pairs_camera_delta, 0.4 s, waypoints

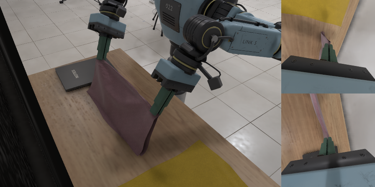R -125 -118 746, -20 98 5, -70 -11 -71, 2. L 40 40 576, -46 83 33, -70 -11 -70, 2. Camera 545, 3 -76 -65

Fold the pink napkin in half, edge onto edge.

R: position x=+42 y=+26 z=+60 rotation rx=+0.2 ry=+0.0 rz=-0.2 grip=-1 | L: position x=+41 y=+26 z=+61 rotation rx=+0.3 ry=+0.2 rz=-0.1 grip=-2
